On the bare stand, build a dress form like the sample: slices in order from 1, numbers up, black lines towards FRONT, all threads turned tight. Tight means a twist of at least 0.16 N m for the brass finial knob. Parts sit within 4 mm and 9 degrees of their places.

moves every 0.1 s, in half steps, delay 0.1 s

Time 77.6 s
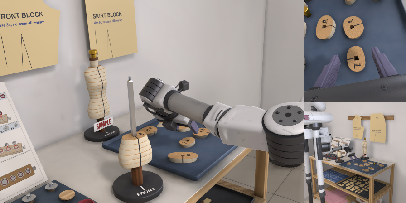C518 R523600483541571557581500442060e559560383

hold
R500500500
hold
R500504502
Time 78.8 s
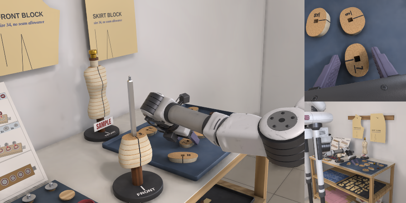C518 R524611485543571556580500439046e560564386

hold
hold
hold
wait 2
R498488500
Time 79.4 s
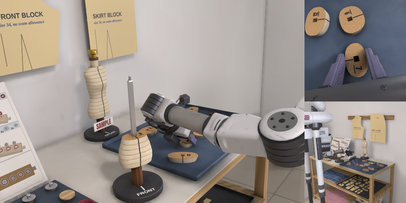C518 R524611485543571556580500440039e560565386

R498472500
R498444498500494500500
R498422494500488500500
R496416490500478500500
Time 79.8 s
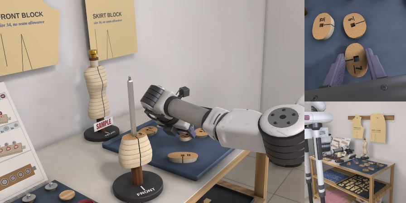C518 R524601485540571558582500443039e559561383

R494424488500468500500
R492438486500462500500
R492446486500460500500
R492452488500462498500
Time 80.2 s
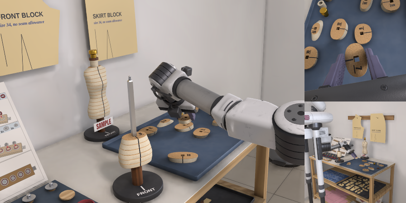C518 R522587482524571566594500466039e562556372

R490454486502462498500
R488456484500462500500
R490454484500460500500
R488454484500460500500
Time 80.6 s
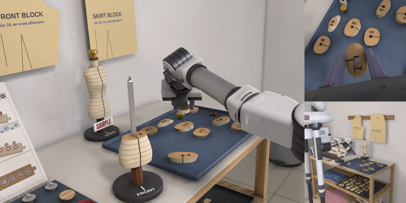C518 R520577479505571570600500494039e565552364

R488456482500462500500e514478468
R486458480500462500500e512476472
R486458480500462500500e510472474
R486458480500460500500e508468476
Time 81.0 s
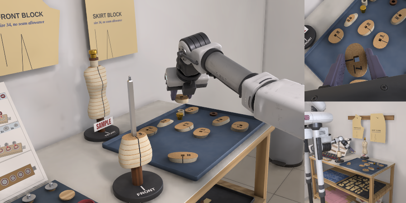C518 R517567475485571569598500522039e568546358

R486458478500460500500
R484458478500462500500
R484458476500462500500
R484460476500460500500
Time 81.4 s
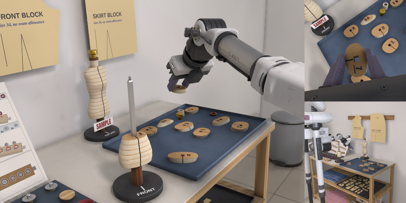C518 R514559470466571562588500548039e569539354

R484462476498460500500
R482462474500460500500
R482462474500462500500
R480464472500462500500
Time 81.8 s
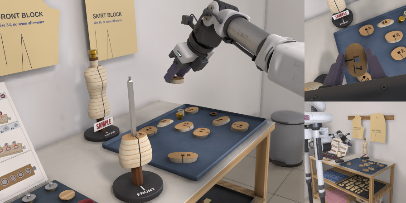C518 R511550465450571550571500571039e569532353

R480466472498460500500
R480466470498460502500
R480468470500462502500
R478470468500462500500
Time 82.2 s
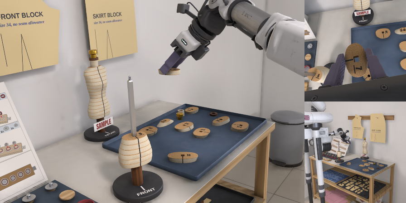C518 R506543458438570534548500588039e567524355

R476470468500460500500
R478472466500460500500
R478474466500460500500
R476476464500460500500
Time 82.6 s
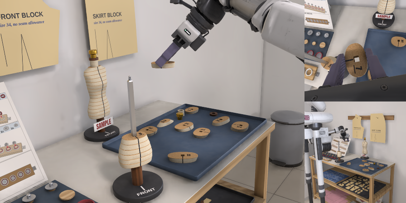C518 R502537451431571515521500598039e565517358

R474478464500462500500
R474482462498462500500
R474484462498462500500
R474488462500460500500
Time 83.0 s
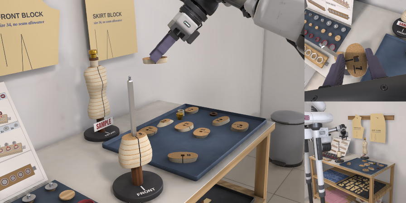C518 R496533443429571495493500600039e563511362

R472490458500460500500
R470494456500460500500
R468498452500462500500e498468516
R463508446500466500500e504470506
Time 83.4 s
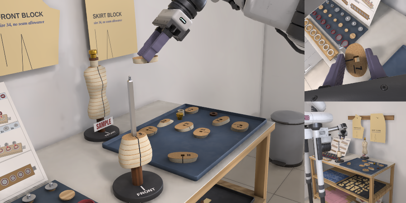C518 R490532434434571476465500594039e562507366

R461512442500472500500
R468516452500482500500
R478514468
R490508484
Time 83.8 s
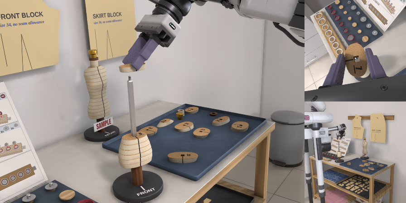C518 R484535424438571466452500588039e562506365

hold
hold
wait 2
R498510500500498500500
R496520498
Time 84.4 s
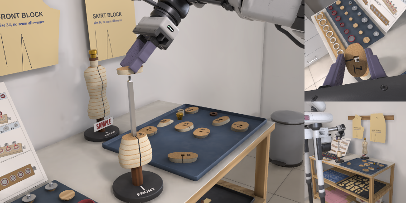C518 R483536423438571467453500588039e563507365

R496526498
R498528500
R500536500
R500548500
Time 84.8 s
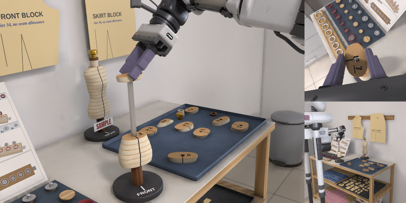C518 R483541423438570466452500588039e562509364

R498572500
R498586500
R498596498
R498596498
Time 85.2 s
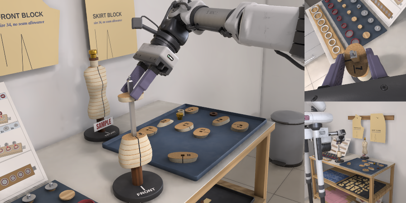C518 R483556423438571466452500588041e561518363

R498582498
R498564498500498500516
R498544498
R496530500
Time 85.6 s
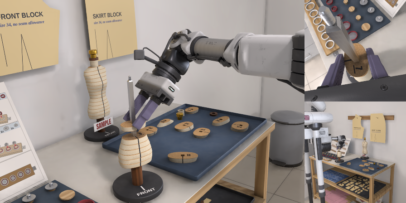C518 R483572423438571466452500588042e561525364

R498516500
hold
hold
hold
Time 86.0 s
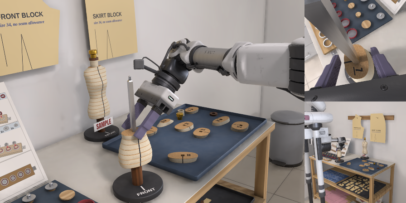C518 R483575423438571466451500587057e561526364

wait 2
R508490504
R518482510
R534470526500504500500
R550464543502508498500
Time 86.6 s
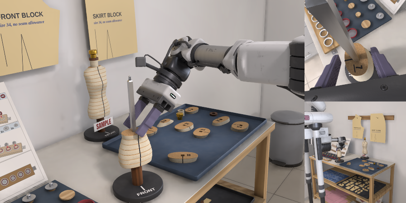C518 R485572424438571466452500588057e561524364

R563470563504516492500
R569482577504524488500
R571490587504528486500
R571492589504530486500
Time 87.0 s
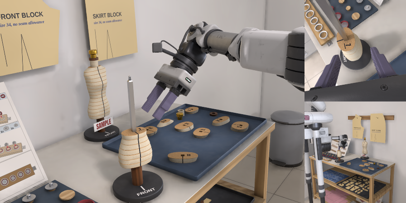C518 R498567438438575476464500593057e559522367

R569496589504530484500
R569498591504530484500
R569500591502526486500
R569502591502520490500
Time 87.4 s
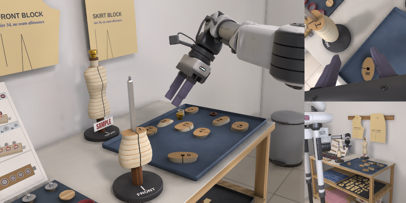C518 R513566457443582491485500599057e555522375

R567504589500512494500e473480574
R565504587e475462582
R565506587e479450590
R565510585e485456596
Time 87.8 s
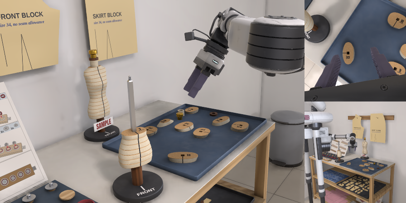C518 R527566476446584495492500600057e550516392

R559512579e489474592
R553516569e495480584
R538516548e499480560
R522514528e502482536
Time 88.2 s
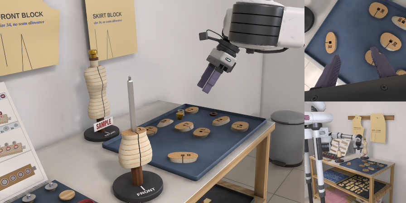C518 R538569492446584495492501600057e548510409

R508508512e502490516
R502504504
hold
hold
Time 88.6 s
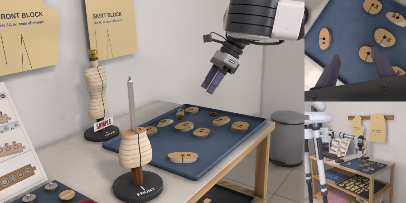C518 R540571494446584495492500600057e548509411

B504501501
B516502505
B532503509
B543503512
B542503512
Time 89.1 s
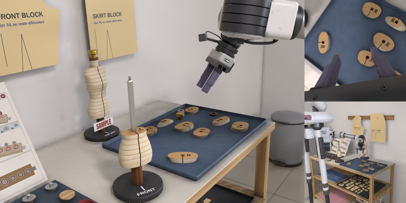C518 R532571498446584494490500600057e540509416

B531503509
hold
hold
hold
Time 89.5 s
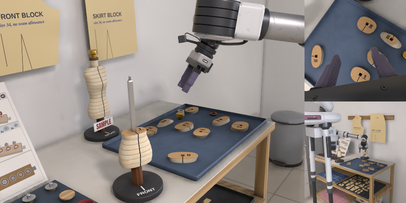C518 R521571503446584493488501599057e533509420

hold
hold
hold
hold
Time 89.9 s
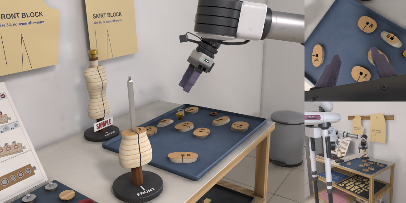C518 R522571502446584493488500599057e534509419

R504502512500502500500
R506508526500508500500
R510512538500518502500
R510512540500528502500
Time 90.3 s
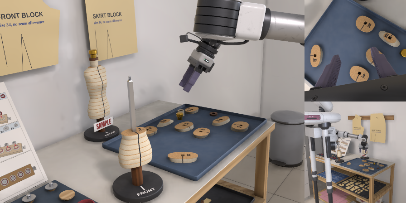C518 R523572506446584495492501600057e533510423

R510510538500534502500
R508510534502538504500
R508510532502540504500
R508510530502540504503
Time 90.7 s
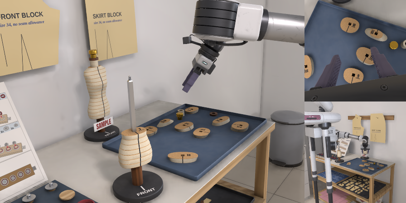C518 R525574514444582509517500599057e533511422

R508508530502540504500
R506510530502540502500
R506510530502540502500
R506510530502540502503
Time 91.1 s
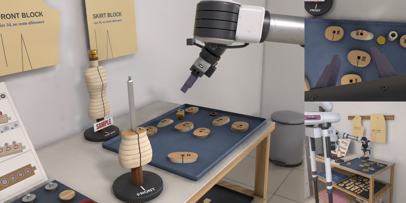C518 R526576520448581526545500590060e533512419

R508510530502540502500
R508510530502540502500
R508510530504540502500
R506510530504538502500e500504486
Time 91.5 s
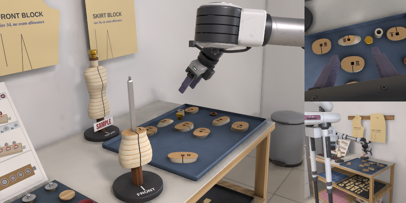C518 R528578526456580541569500573061e533514416

R506512528504538502500
R506512528504540502503
R508512528504540502500
R508512530504540502500
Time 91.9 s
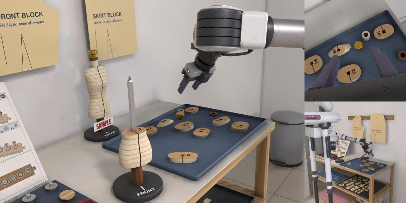C518 R529581532468578554586500551061e533516414

R508512530502540500500
R506512530504540500500e500498508
R508512530504540500500
R508514528504540500500
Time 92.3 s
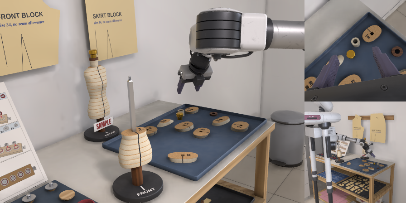C518 R531584539485576563597500524064e533516415

R508514528504540500500
R508516526504540500500
R508516528504540500500
R506514528504540500500
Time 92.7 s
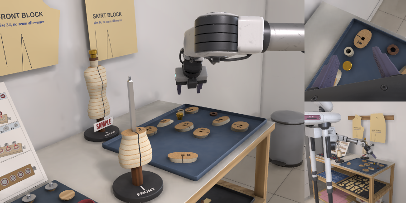C518 R532587545503575566600500496064e532522419

R506516526504540500500
R508518526504542500500
R508518526504542500500
R508518526504540498500
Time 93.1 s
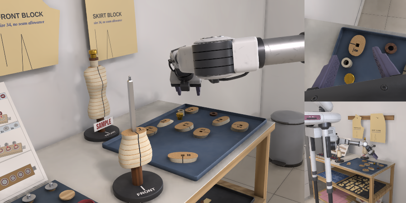C518 R533590550523573564594500467064e533536425

R506518526504540498500
R506520526504540498500
R508526528504536500500
R508530530502532500500
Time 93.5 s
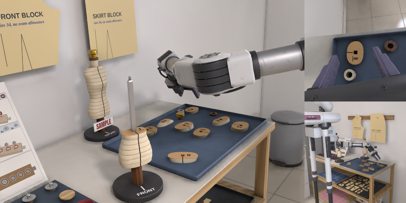C518 R534595556541571557581500441064e535545438

R508530528502522500500
R506524522502512500500
R502514512
hold
